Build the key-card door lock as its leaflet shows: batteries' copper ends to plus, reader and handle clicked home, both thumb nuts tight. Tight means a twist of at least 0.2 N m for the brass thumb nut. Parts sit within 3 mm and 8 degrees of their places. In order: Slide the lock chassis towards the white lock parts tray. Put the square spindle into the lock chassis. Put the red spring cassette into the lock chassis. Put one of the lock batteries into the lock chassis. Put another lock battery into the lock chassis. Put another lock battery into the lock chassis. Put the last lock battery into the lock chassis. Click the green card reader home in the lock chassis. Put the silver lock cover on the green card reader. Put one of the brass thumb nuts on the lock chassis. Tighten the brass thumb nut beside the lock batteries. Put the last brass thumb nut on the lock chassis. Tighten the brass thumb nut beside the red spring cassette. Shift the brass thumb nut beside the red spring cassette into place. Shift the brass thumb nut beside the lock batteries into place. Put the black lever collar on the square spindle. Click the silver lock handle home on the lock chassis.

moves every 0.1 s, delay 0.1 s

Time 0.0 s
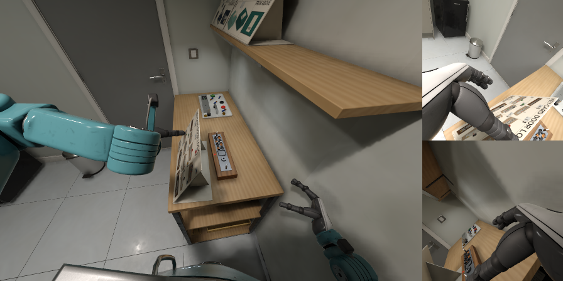C544 R572622309426509567567501574096t515488623i521606624m504606625e599596192 L465573333538555575592469476096t515512623i521394624m504394625e402538300 E505544

hold
B500501499
B499504496
B499508493
B498513489
B497517485
B497521481
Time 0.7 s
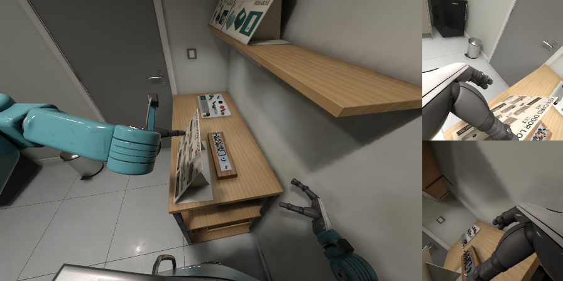C544 R572622309426509567567501574096t515488623i521606624m504606625e598596191 L465573333538555575592469476096t515512623i521394624m504394625e401538301 E505544

B497525478
B496529475
B495533471
B495537468
B495541465
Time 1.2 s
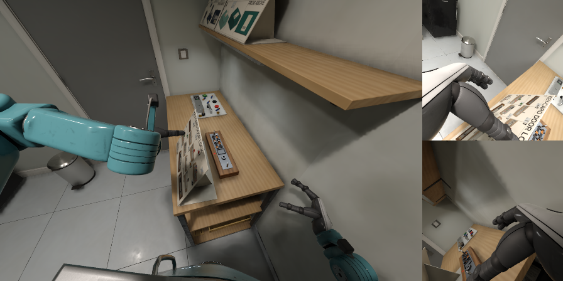C544 R572622309426509567567501574096t515488623i521606624m504606625e596596191 L465573333538555575592469476096t515512623i521394624m504394625e401538301 E505544

B495544462
B494547459
B494550456
B493553453
B493556450
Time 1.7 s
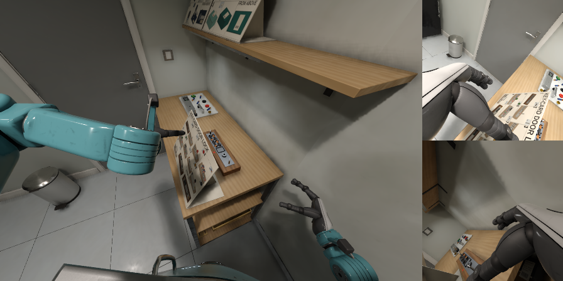C544 R572622309426509567567501574096t515488623i521606624m504606625e599596192 L465572333538555575592469476096t515512623i521394624m504394625e402538300 E505544

B493559448
B494562446
B493564444
B493566442
B493568441
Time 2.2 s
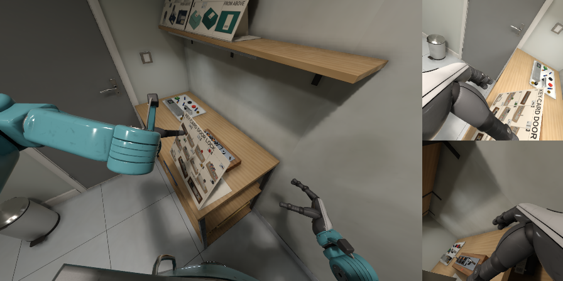C544 R572622309426509567567501574096t515488623i521606624m504606625e595596190 L465573333538555575592469476096t515512623i521394624m504394625e400538302 E505544

B493570440
B492571438
B492572436
B492573436
B493574436
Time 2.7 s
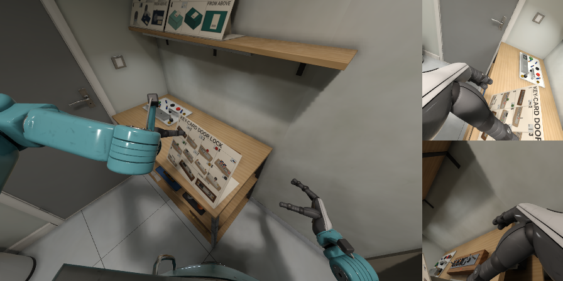C544 R572622309426509567567501574096t515488623i521606624m504606625e594596190 L465572333538555575592469476096t515512623i521394624m504394625e400538302 E505544

B493575435
B492575434
B492575434
B492574435
B493574436
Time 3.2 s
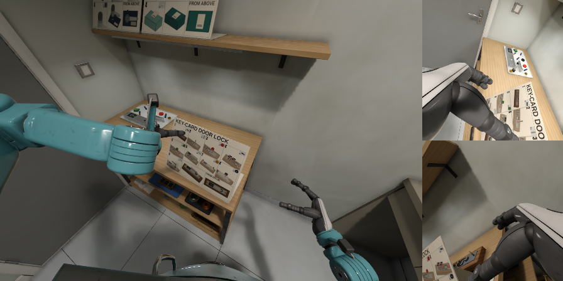C543 R572621309426509567567501574096t515488623i521606624m504606625e594596190 L465572333538555575592469476096t515512623i521394624m504394625e400538303 E505544

B493573436
B493572436
B492571437
B492570439
B493569441
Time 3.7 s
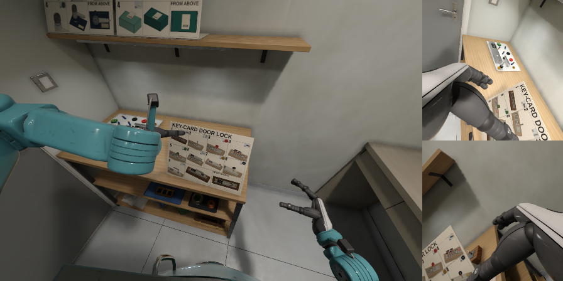C544 R572622309426509567567501574096t515488623i521606624m504606625e594596190 L465573333538555575592469476096t515512623i521394624m504394625e400538302 E505544

B493567442
B493564444
B493561446
B493559448
B493557450
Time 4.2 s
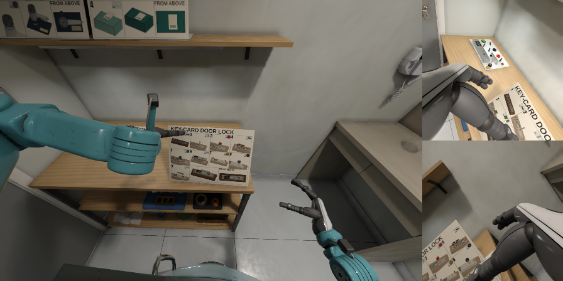C544 R572622309426509567567501574096t515488623i521606624m504606625e595596190 L465573333538555575592469476096t515512623i521394624m504394625e400538302 E505544

B494554452
B494551455
B494548458
B494545461
B495541464
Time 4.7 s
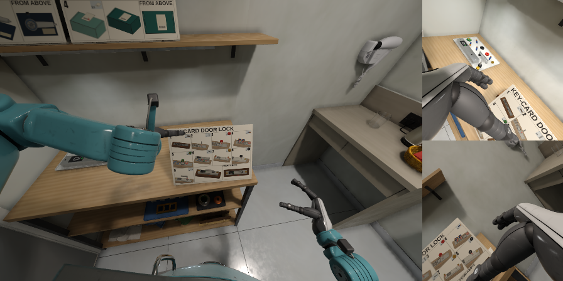C544 R572622309426509567567501574096t515488623i521606624m504606625e596596191 L465573333538555575592469476096t515512623i521394624m504394625e401538301 E505544

B495537468
B495533471
B496529474
B496526477
B497522481
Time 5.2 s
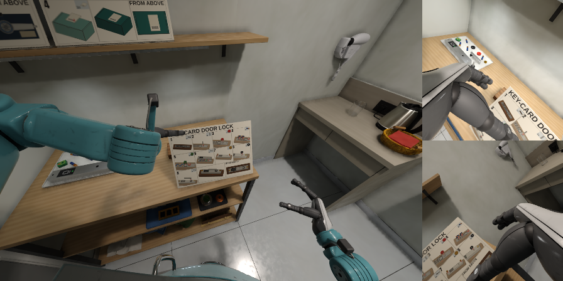C544 R572622309426509567567501574096t515488623i521606624m504606625e599596192 L465573333538555575592469476096t515512623i521394624m504394625e402538300 E505544

B497518484
B498513488
B499509492
B499505496
hold
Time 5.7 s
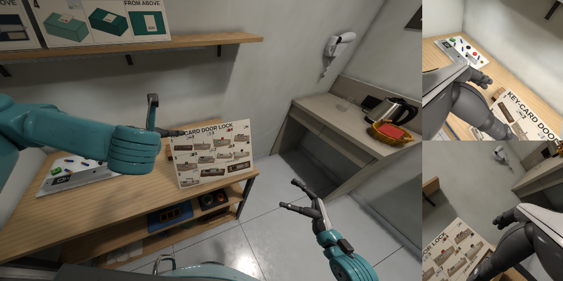C544 R572622309426509567567501574096t515488623i521606624m504606625e599596192 L465573333538555575592469476096t515512623i521394624m504394625e402538300 E505544

hold
hold
hold
hold
hold
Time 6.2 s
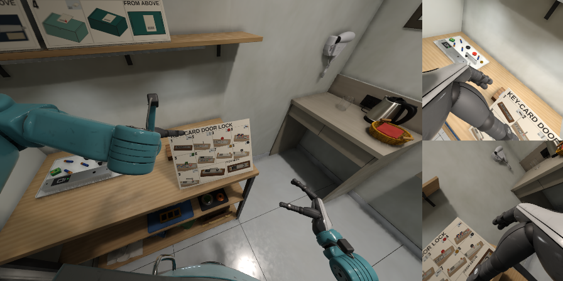C544 R572622309426509567567501574096t515488623i521606624m504606625e599596192 L465573333538555575592469476096t515512623i521394624m504394625e402538300 E505544

hold
E501500
E516499
E545497
E576495
E597494
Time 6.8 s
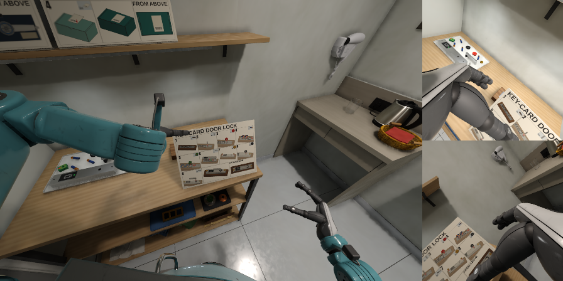C543 R583622297437509577578501563096t515488623i521606624m504606625e592596178 L481573337549555568587469462096t515512623i521394624m504394625e414539314 E514543

E598494
E578496
hold
hold
hold
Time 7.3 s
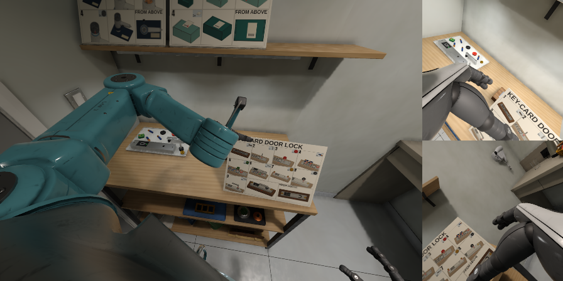C542 R602622263469509595595501531096t515488623i521606624m504606625e568597148 L521573337570555546568469433096t515512623i521394624m504394625e450539340 E535542

hold
hold
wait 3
L500502499498500500500
L501506497495500500500
L502511495492500499500
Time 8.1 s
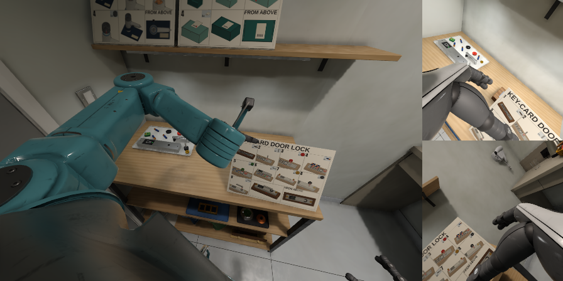C542 R603622262471509595596501530096t515488623i521606624m504606625e566597147 L523574336571556544567467433096t515512623i521394624m504394625e452540341 E536542

L503516493488500499500
L504519490483499498500e496505499
L505522485479499498500e494505500
L505524480475498497500e494508499
L506524475470496496500e490512500
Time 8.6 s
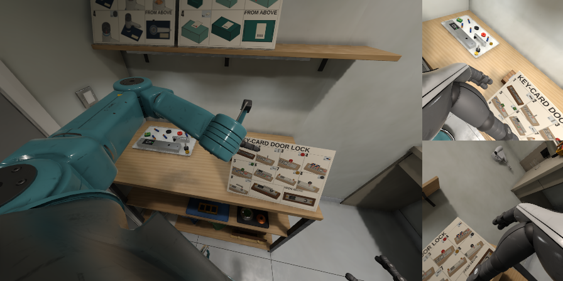C542 R603622262470509595596501530096t515488623i521606624m504606625e566597147 L525584330572563528566448446096t515512623i521394624m504394625e449543340 E536542

L507522471466494494500e491512498
L509517467463493493500e488513498
L511510463459490491500e487514497
L514501462456487490500e486514497
L518490465453483489500e486515496
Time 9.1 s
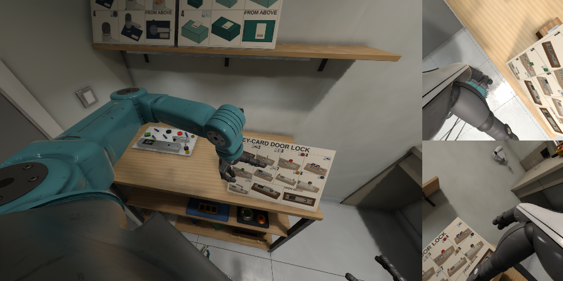C542 R603622262470509595596501530096t515488623i521606624m504606625e566597147 L530592312579561497561421501096t515512623i521394624m504394625e444550339 E536542

L521478470450480488500e484515495
L524466480448476487500e482514494
L526456494447473487500e481513494
L527448511445470487500e482514493
L525445531444467487500e481514492
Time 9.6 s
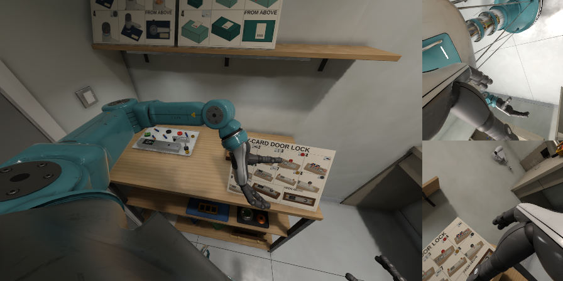C542 R603622262470509595596501530096t515488623i521606624m504606625e567597147 L543575302594533491525452584096t515512623i521394624m504394625e436557337 E536542

L520446552444464488500e480513491
L513451572444462489500e480512490
L503460587444461489500e481511490
L491473599444461489500e481510490
L478488605445460490500
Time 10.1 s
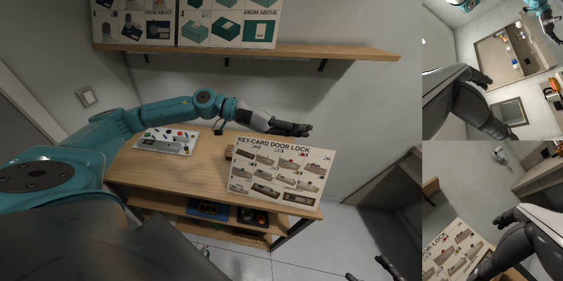C542 R603622262470509595596501530096t515488623i521606624m504606625e566597147 L549550337593523530463548579096t515512623i521394624m504394625e426562332 E536542

L466503605447461492500
L455517600448462492500
L446529591450463493500e484505490
L441538578453464494500e485504490
L438544563456466495500e486502491
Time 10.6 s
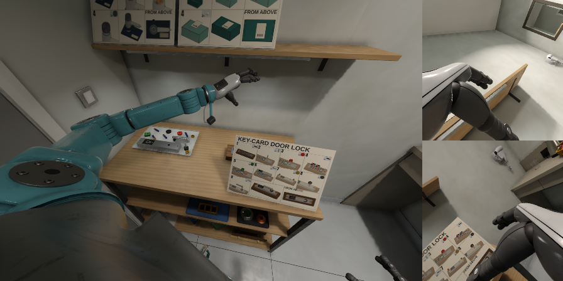C542 R603622261470509595596501530096t515488623i521606624m504606625e566597147 L523560392565556551454583467096t515512623i521394624m504394625e417564327 E536542

L438546548458469495500e487502491
L440547534461472496500e488501492
L444544522464475496500e489499493
L450540513468477497500e491497495
L457535505471480497500e492498495
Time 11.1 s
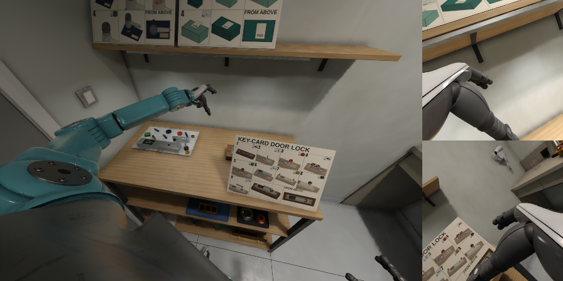C542 R603622262470509595596501530096t515488623i521606624m504606625e566597147 L495582407552579533488544411096t515512623i521394624m504394625e411563323 E536542

L463530499475483498500e494499496
L470524496479486498500e494499496
L477518495483490499500e496499497
L483514496487492499500
L488509496491495500500
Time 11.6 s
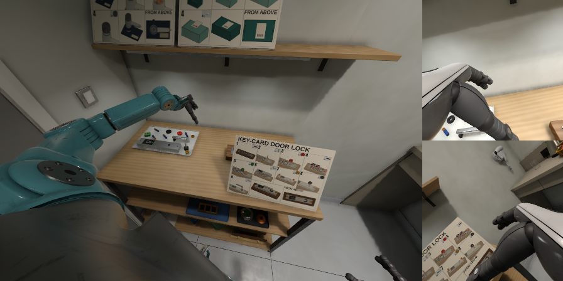C542 R603622262470509595596501530096t515488623i521606624m504606625e567597147 L478596405549586513514506401096t515512623i521394624m504394625e408563321 E536542

L493505498495497500500
hold
hold
hold
Le502507499
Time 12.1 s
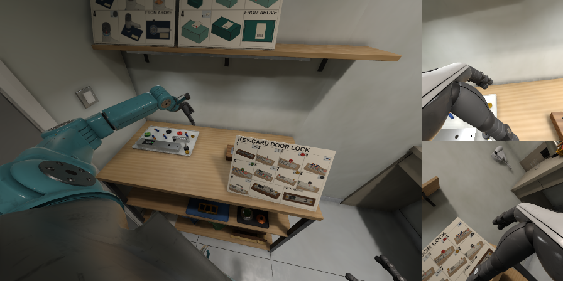C542 R603622262471509595596501530096t515488623i521606624m504606625e566597147 L476598404549587509518500402096t515512623i521394624m504394625e408562321 E536542

Le507519497
Le511529495
L500500500e516532495
Le520533494
Le524533494
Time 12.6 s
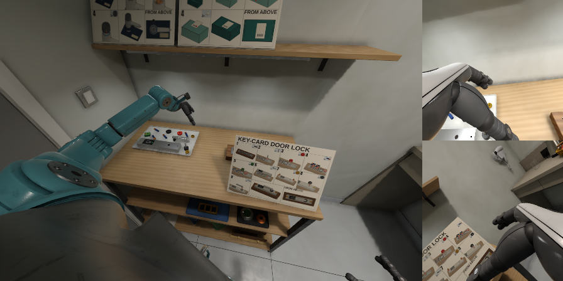C542 R603622262471509595596501530096t515488623i521606624m504606625e566597147 L476598404549586509518500402096t515512623i521394624m504394625e414576319 E536542

Le527532495
Le531530495
Le534527495
Le537523496
L500500500e538520496
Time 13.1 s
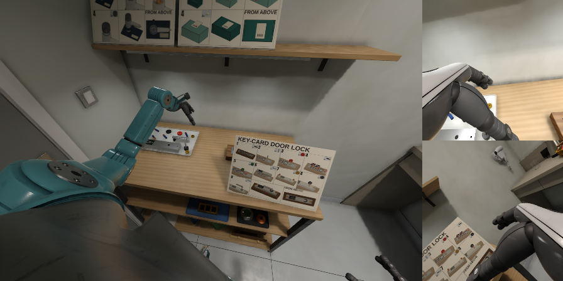C542 R603622262471509595596501530096t515488623i521606624m504606625e566597147 L476598404550586509518500402096t515512623i521394624m504394625e431591316 E536542

Le537515497
hold
hold
hold
hold
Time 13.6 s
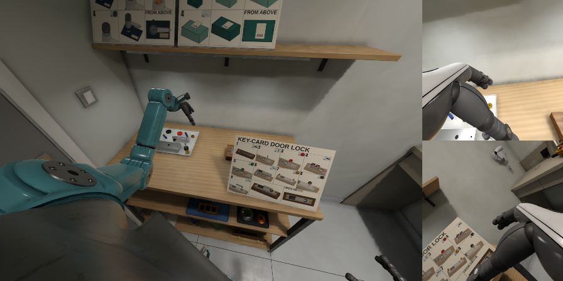C542 R603622262471509595596501530096t515488623i521606624m504606625e567597147 L476598404549587509518500402096t515512623i521394624m504394625e440594316 E536542

R500503500e501502500 L500503500e503504500
R500510500e503507500 L500510500e504511500
R500517500e504514500 L501518500e502519500
R500523500e504519500 L501524501e500523500
R500528500e505520501 L500529501e500526499
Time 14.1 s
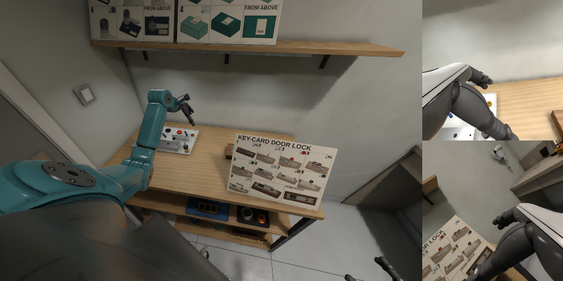C542 R602623261471509595596501529096t515488623i521606624m504606625e567596146 L476599403549587509518500402096t515512623i521394624m504394625e440595315 E536542

R500526500e504520501 L500526500e500525499
R500522500e503519501 L500522500e500523501
R500520500e502518500 L500520500e499522502
R500522500e503519500 L500521500e499523501
R500522500e503519500 L500522500e500524501
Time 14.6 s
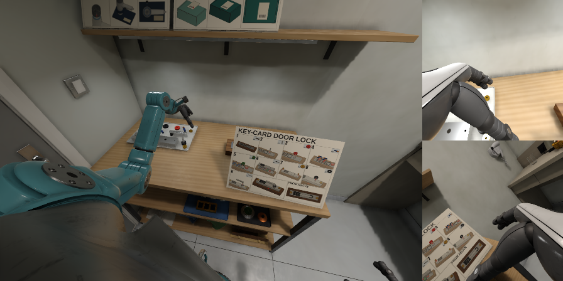C542 R600624258471509595596501529096t515488623i521606624m504606625e567593144 L474600401549587509518500402096t515512623i521394624m504394625e438595312 E536542

R500522500e503519500 L500522500e500524501
R500521500e503518500 L500521500e500523502
R500519500e503517500 L499519500e499522502
R500514500e502516499 L499514500e499520504
R500507500e502510498 Le499513504
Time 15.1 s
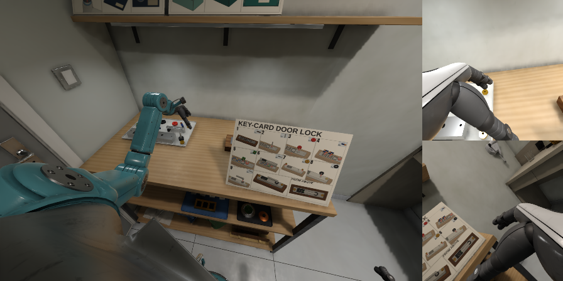C542 R598623256470509595596501530096t515488623i521606624m504606625e567592142 L472599398549587509518500402096t515512623i521394624m504394625e436597311 E536542

hold
hold
L500501499
hold
hold
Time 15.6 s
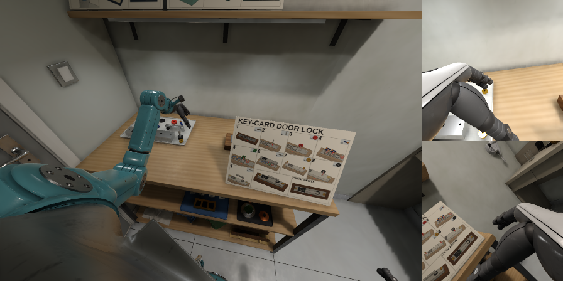C542 R598622255471509595596501530096t515488623i521606624m504606625e567592141 L471597398549587509518500402096t515512623i521394624m504394625e436596311 E536542

Li500499500
Lt500505498i500494497m500497498
Lt499512494i500488494m500490494
Lt499519489i500481488m500482489
Lt501520485i500480486m500481487
Lt498514489i500486489m500488491
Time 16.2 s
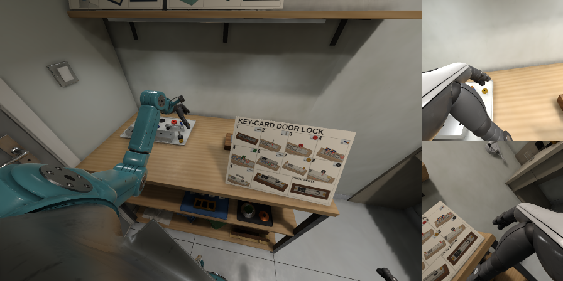C542 R598622255471509595596501530096t515488623i521606624m504606625e567592141 L471597398549587509518500402096t515529614i521379616m504378616e436597311 E536542

Lt500507493i500491491m500492492
Lt500502497
Lm500497497
L504500500t501497503i500505504m500504504
L515500501501502498500t500496505
